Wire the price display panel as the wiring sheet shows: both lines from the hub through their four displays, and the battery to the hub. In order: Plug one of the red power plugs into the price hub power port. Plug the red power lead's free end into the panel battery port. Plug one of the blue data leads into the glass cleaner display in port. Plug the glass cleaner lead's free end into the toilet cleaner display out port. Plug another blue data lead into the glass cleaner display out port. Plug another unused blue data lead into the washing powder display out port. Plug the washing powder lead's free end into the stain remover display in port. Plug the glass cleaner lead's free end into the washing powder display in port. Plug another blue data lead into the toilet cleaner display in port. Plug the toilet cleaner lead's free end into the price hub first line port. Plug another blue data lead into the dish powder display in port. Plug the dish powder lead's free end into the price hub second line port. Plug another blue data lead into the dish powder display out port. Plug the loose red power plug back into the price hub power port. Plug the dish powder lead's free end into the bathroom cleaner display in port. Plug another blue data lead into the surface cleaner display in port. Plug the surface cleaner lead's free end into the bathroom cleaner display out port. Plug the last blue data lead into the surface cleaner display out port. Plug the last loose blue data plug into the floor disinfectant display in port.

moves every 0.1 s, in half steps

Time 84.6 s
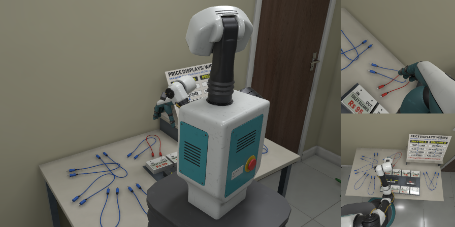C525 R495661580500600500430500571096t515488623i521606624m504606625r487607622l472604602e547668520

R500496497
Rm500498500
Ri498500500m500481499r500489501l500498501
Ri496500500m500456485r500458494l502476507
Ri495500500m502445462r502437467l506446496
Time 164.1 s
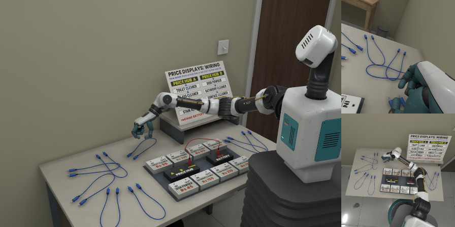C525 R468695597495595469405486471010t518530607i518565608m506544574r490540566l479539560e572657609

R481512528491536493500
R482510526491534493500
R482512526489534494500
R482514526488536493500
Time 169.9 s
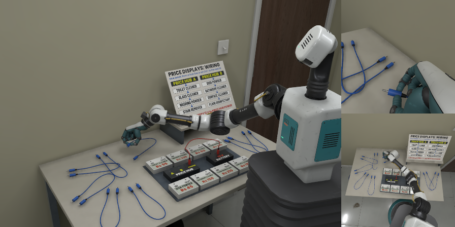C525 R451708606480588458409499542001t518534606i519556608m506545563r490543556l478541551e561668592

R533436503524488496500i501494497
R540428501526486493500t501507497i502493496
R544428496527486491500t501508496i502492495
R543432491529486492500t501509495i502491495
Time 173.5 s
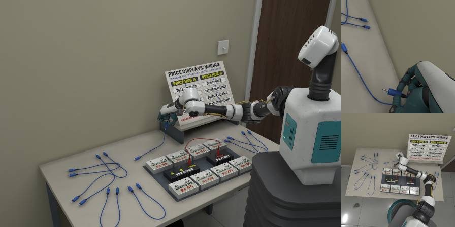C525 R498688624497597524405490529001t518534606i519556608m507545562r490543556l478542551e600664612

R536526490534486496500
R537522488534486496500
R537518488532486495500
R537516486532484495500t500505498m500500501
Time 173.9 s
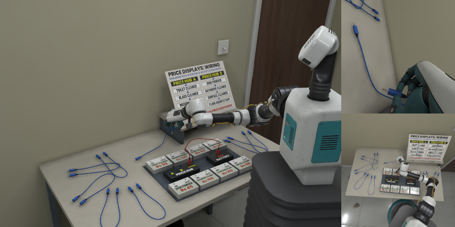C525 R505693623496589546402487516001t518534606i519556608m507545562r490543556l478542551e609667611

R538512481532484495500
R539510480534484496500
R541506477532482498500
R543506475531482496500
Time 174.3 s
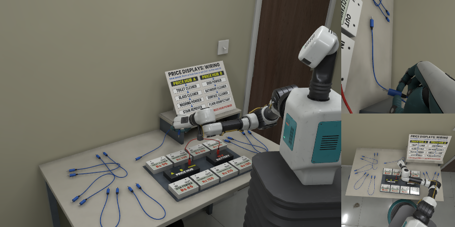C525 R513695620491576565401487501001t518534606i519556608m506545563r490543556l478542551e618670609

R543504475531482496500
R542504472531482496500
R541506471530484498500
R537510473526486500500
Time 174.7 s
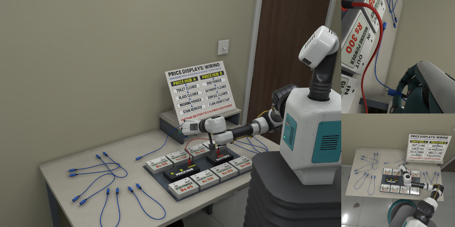C525 R523696615483558580402491485001t518534606i519556608m506545563r490543556l478542551e629671607

R529520479521488499500
R520528485514490498500
R510522490
R502508497503498500500
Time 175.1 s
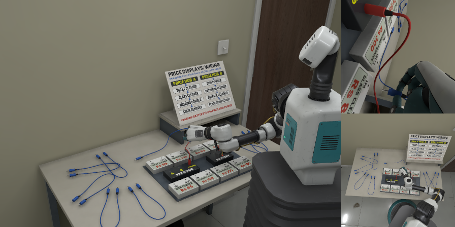C525 R527700612478551583403493479001t518534606i519556608m506545563r490543556l478542551e636675601

R498498499
hold
hold
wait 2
R497498498
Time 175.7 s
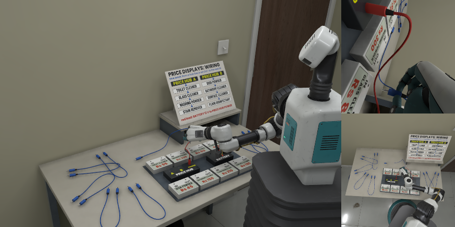C525 R527700613478551583403493478001t518534606i519556608m506545563r490543556l478542551e636675601

hold
R497498498
hold
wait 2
R500506497497502498500
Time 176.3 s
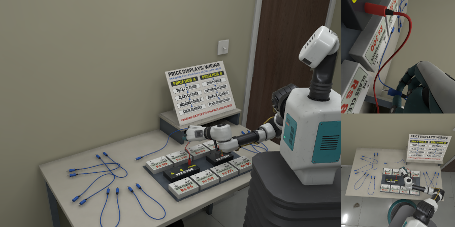C525 R526700613478551583403493478001t518534606i519556608m506545563r490543556l478542551e636676601

R498514499495502493500
R498522499
R498522499
R500520497
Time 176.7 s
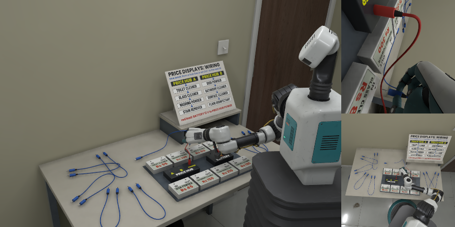C525 R527705613480553582402495480001t518534606i519556608m506545563r490543556l478542551e636678598

R500514497
R500512497
R498508499
R498506499
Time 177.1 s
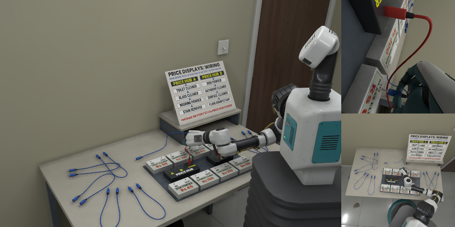C525 R527708613480553582402495480001t518534606i519556608m506545563r490543556l478542551e637680595

R498506499
hold
R500500497
hold
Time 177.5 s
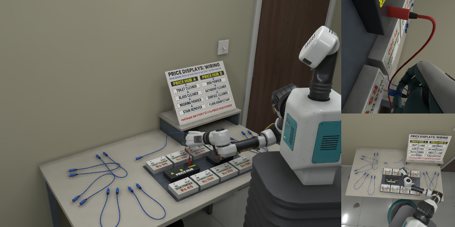C525 R526709613480553582402495479001t517534606i519556608m506545563r490543556l478542551e637681594

hold
Rt501506497
R500500497t501510495i502490494m500500501r500500501l501499501
R498500496503500500500t502517491i503484490
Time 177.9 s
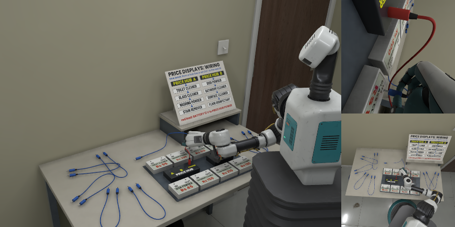C525 R527709613480553582402495479001t517534606i519556608m506545563r490543556l478542551e637681594

R498502496504500501500t503522486i505480485
R500506497505500504500t504525484i505478483r500500499
R501510498503500505500t504525482i505477481m500500499
R501512498501500506500l500500499
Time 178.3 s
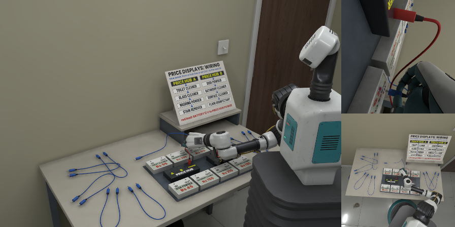C525 R527710612479550584402493479000t517535606i519556608m507545563r490543556l479541552e637682592

R501514498
R502518497499500502500
R501522498
R500526500
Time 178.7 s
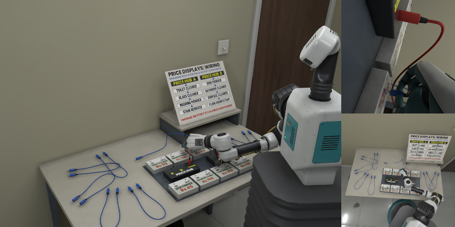C525 R527711612477550584403491479000t514536605i518557609m507545563r490543556l478541551e638683591

R500524500
hold
R500516500t508525483i506474479
R500506500
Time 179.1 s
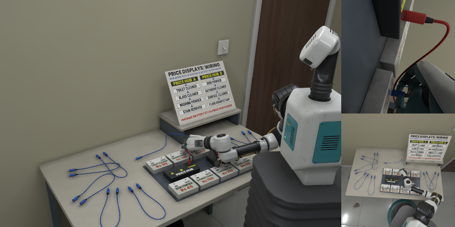C525 R527713612478550583403491479000t513537605i519557609m507545563r490543556l478541551e638683590

R498498499
R497494500
R496492499
hold
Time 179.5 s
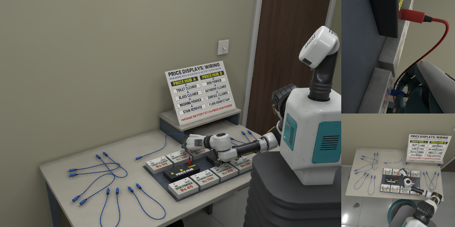C525 R527712613478551583402492479000t514536606i519557609m507545563r490543556l478541551e638683591

Rt506522485i505476482m500500499l500501500
Rt506521487i505477484
Rt506524484i505476481
Rt507527481i506474478
R500498497m500500501
hold
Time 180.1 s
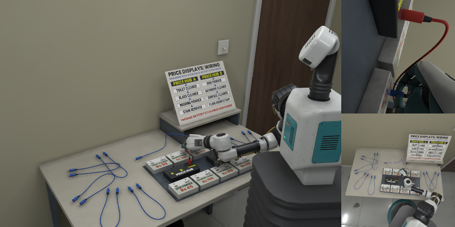C525 R527712613478550584402492479000t515536606i519556609m507545562r490543556l478542551e638683591

Rt505520488i504481485m500500503r500499502l500499501
Rt503506496i501496494m500499506r500499504l501498505
Rt503496501i499507498m500497509r500497507l501497506
Rt503493502i499509499m500499508r500498507l501498506
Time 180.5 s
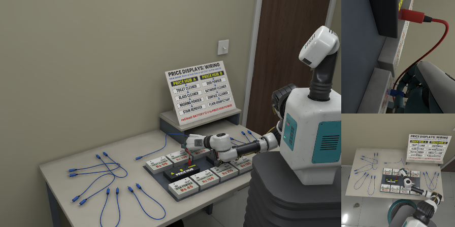C525 R527712613478550584403492479000t515535606i519558607m507543569r490541560l479540555e638683591

Rt503493502i499509500m500499504
Rt501497500i499504501m500501502
Rt500500499i500500501m500501502r500500502l500500502
R500498497
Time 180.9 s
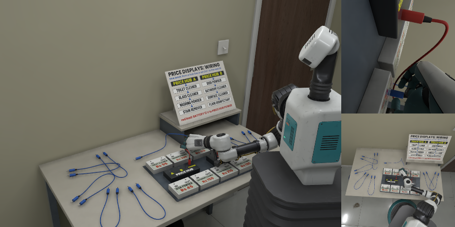C525 R527712612478550583403492479010t518529607i518565608m507543574r490540566l479539559e638683591

R502492491i500499500l500500501
R504486482
R507478472
R507472465
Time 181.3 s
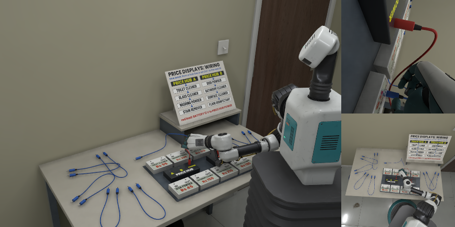C525 R528709609478550583403492479010t518529607i517565608m507544575r490540566l479539560e639684588

R501466470493502502500
R492462481488506506500
R481462488478510508500
R473468492470514512500
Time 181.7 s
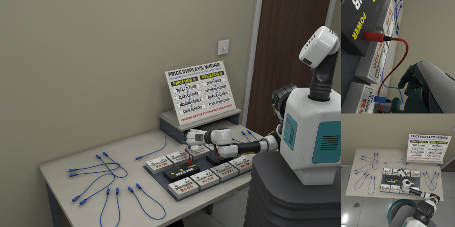C525 R526702605479559578402485486010t518529607i517565608m507544575r490540566l479539560e637687586

R469474494467516512500
R468478495467516512500
R469480494467514512500
R467482494466514511500
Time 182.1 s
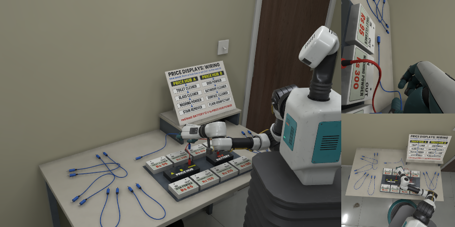C525 R520699604481575564403475501010t518529607i517565608m507544575r490540566l479539560e628687588

R467484494467516510500
R465486496467516510500
R467486494466516511500
R465484496466516511500
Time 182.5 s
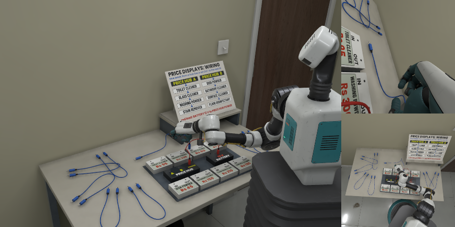C525 R513698602482586548406471517010t518529607i517565608m507544575r490540566l479539560e620687590

R462484496467516510500
R464486497467516510500
R462486496467516510500
R461486497467518510500
